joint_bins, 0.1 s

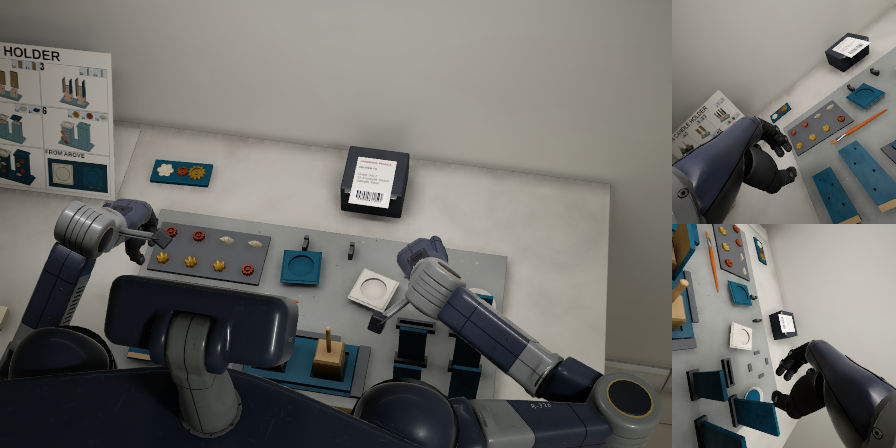R joints 62 77 -98 116 40 -61 20, 491 -207 200, 25 -32 -91, 80 60 1, 22, tips 15 28 124, 24 65 125, 6 66 125, -10 40 66, -22 39 59. L joints 64 42 -59 117 35 -96 19, 460 272 225, 0 -1 -100, -100 0 0, 22, tips 15 -28 125, 23 -65 125, 6 -65 125, -10 -40 67, -21 -39 60. Torso joints 639. Base. Camera -419 -241 1621, 57 12 -81, 18 -98 -2

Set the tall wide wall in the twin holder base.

125 126 130 126 122 117 140 59 128 128 128 128 128 128 128 128 128 128 128 128 128 128 128 128 128 128 128 128 128 128 58 128 128 128 128 128 128 128 128 128 128 128 128 128 128 128 128 128 128 128
